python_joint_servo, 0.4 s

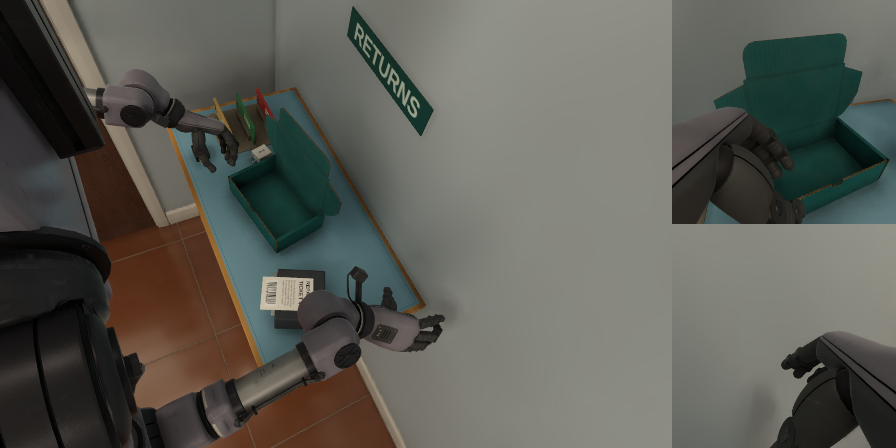R joints -12 1 110 147 39 -87, 505 -217 176, 73 24 -64, 43 -89 15, 96, tips 15 -12 123, 26 105 124, 5 106 125, -16 106 122, -40 102 103. L joints -42 35 125 42 -32 25, 291 281 152, 5 -54 -84, -100 -7 -1, 30, tips 15 -24 124, 22 -69 126, 5 -69 125, -13 -70 122, -33 -70 110. Torso joints 668. Base. Camera 159 -308 912, 34 38 -86, 87 -47 14
right.servo_j([-0.218, 0.020, 1.918, 2.574, 0.682, -1.514])
right.gripper.move(0.096)
right.move_thumb(0.015, -0.012, 0.123)
right.move_index(0.026, 0.105, 0.124)
right.move_middle(0.005, 0.106, 0.125)
right.move_ring(-0.016, 0.106, 0.122)
right.move_little(-0.040, 0.102, 0.103)
left.servo_j([-0.733, 0.618, 2.185, 0.735, -0.556, 0.439])
left.gripper.move(0.030)
left.move_thumb(0.015, -0.024, 0.124)
left.move_index(0.022, -0.069, 0.126)
left.move_middle(0.005, -0.069, 0.125)
left.move_ring(-0.013, -0.070, 0.122)
left.move_little(-0.033, -0.070, 0.110)
torso.move(0.668)
base.move(0.000, 0.000, 0.000)

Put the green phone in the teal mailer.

right.servo_j([-0.220, 0.024, 1.920, 2.577, 0.684, -1.514])
left.servo_j([-0.734, 0.613, 2.186, 0.734, -0.559, 0.435])
left.move_thumb(0.015, -0.024, 0.125)
left.move_little(-0.033, -0.071, 0.110)
base.move(0.011, 0.027, 0.163)
